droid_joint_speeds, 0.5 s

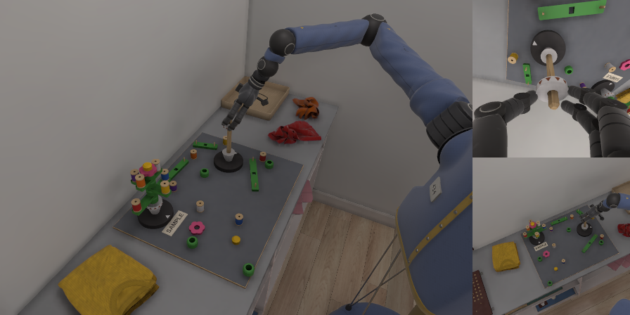R joints 117 70 -111 115 -65 -5 42, 781 -449 234, 48 11 -87, -6 99 10, 48, tips 0 -36 177, 15 39 178, -15 30 177. Torso joints 624. Base. Camera 595 651 987, 10 -75 -65, -98 -17 4

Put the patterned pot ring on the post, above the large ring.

[-0.20, 0.02, -0.15, 0.00, 0.30, -0.19, -0.09, 0.78, 0.000, 0.000, 0.000, 0.000, 0.000, 0.000, 0.000, 0.000, 0.000, -0.001, 0.000, 0.000, 0.000]
